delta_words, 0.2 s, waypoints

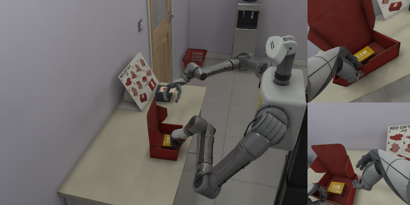R 65 997 1533, -17 73 -67, -96 3 28, 43, tips 14 22 134, 25 81 135, 6 81 135, -12 80 131. L 90 1163 1312, 3 99 14, 97 0 -26, 0, tips 17 -43 133, 24 -56 135, 7 -56 135, -11 -55 131. Base. Camera 2064, -3 55 83, 100 5 0

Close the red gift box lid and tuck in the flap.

R left 25 up 80 near 32 tipaway 13 tipleft 6 close 13t501510499i500493499m500496500r500498500 L down 5 near 1 tipaway 0t501470486i496519490m499508496r500503498 B500500500
